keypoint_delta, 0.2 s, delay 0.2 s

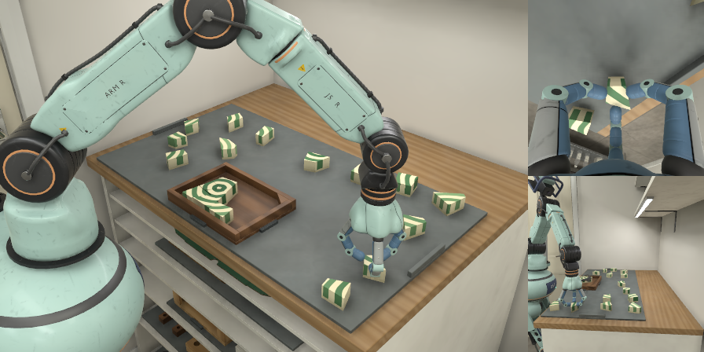R 184 677 782, 0 100 -1, 84 -1 -54, 29, tips 0 -22 132, 21 12 133, -19 11 132. Base. Camera 1592, -1 52 85, 100 3 0

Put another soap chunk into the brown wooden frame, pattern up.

R499470500513499492487499508t500506496i490494494m506497496 B500500500
